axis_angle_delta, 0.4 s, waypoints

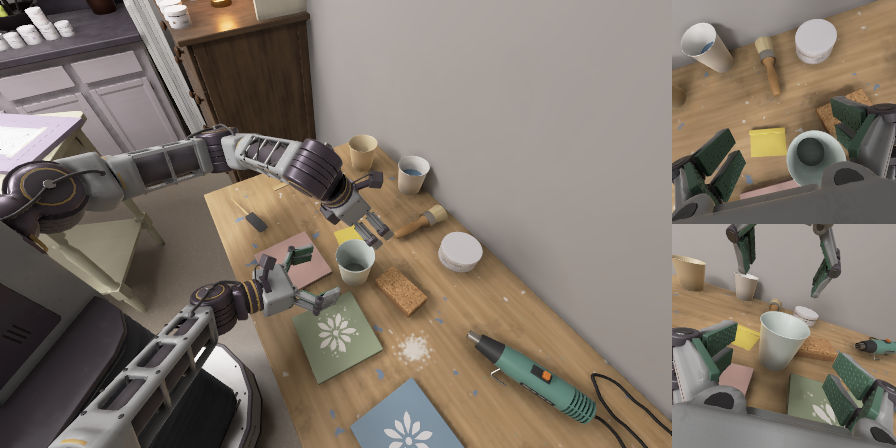R 517 353 88, 69 68 -25, 70 -71 2, 112. L 586 468 152, 36 35 -86, 71 -70 1, 112. Camera 645 44 672, -19 60 -78, 96 27 -2

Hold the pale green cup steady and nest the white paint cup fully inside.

right position: 0.0 0.0 0.0
left position: 3.4 14.2 -0.2; rotation: 0.57 -0.81 0.16 0.1
